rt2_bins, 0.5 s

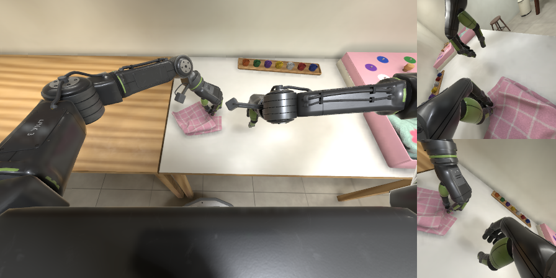R 423 -149 83, -1 1 -100, 100 -10 -1, 28, tips 15 25 124, 21 69 125, 4 69 125, -13 69 122, -27 71 109. L 507 -15 15, 1 -1 -100, 15 99 -1, 0, tips 15 -39 124, 21 -50 126, 4 -45 123, -13 -47 122, -28 -49 109. Base. Head 0 62. Camera 87 -1 568, 47 0 -88, 0 -100 0

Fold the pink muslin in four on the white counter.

0 128 128 128 128 128 128 179 128 128 128 128 128 128 128 128 128 128 128 128 128 128 128 128 130 142 129 128 128 255 128 128 128 128 128 128 128 128 128 128 128 128 128 128 128 128 128 128 128 128
